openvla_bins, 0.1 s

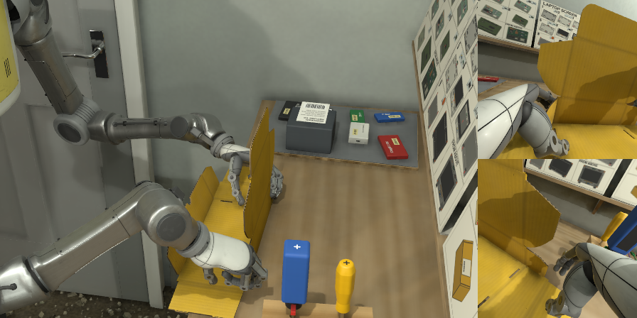R -13 227 1203, 1 67 75, 100 5 -6, 55, tips 13 15 134, 26 86 135, 7 86 135, -10 43 71. L 38 86 1468, 14 93 -34, -96 21 19, 60, tips 13 -16 134, 25 -93 135, 7 -93 135, -11 -43 71. Base. Camera 880, -1 -85 -53

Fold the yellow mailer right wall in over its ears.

128 126 135 129 127 129 134 128 128 128 128 128 128 128 128 128 128 128 128 128 128 128 128 128 128 173 128 129 128 128 128 128 128 128 128 128 128 128 128 128 128
